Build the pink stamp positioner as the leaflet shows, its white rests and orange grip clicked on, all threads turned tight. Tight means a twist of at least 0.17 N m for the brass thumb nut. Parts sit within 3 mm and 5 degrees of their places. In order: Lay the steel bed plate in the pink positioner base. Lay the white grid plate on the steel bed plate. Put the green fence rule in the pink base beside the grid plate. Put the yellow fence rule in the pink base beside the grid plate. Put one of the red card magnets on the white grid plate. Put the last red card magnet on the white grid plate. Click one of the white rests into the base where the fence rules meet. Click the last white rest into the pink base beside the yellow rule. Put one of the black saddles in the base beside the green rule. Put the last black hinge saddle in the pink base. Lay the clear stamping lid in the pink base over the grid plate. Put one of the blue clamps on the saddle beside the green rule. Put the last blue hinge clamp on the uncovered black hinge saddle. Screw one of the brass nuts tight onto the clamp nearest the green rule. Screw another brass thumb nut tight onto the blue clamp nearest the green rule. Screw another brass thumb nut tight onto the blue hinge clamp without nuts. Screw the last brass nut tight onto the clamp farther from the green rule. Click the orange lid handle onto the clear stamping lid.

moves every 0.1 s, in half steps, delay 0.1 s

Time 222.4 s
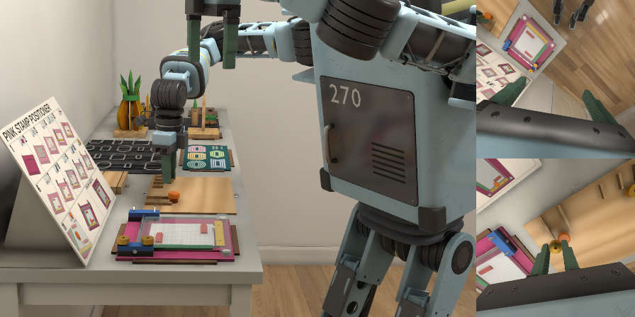C513 R459604611501600500512500599024e486522678 L490522519500600500556500417110e544499476

R456496413501398502500
R456496413499406503500
R463504422500426500500
R470508437500448500500
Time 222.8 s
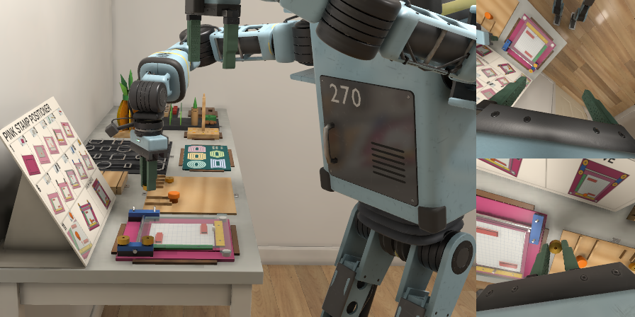C513 R450603592500600500440500580024e473524662 L490522519500600500556500417110e545499476

R478512457498472501500
R487514475498488501500
R495512489
R499508498
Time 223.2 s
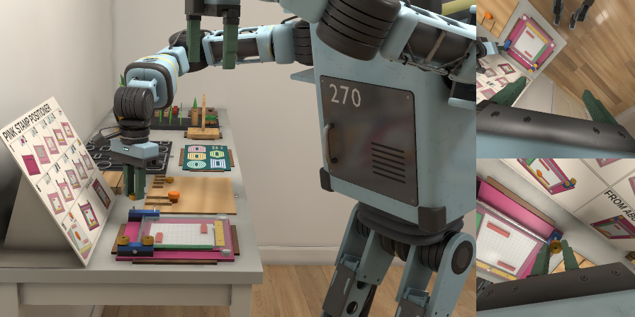C513 R445606581500600499421501562024e469527651 L489522519500600500556500417110e545499476

hold
R501502502
hold
R500500500
hold
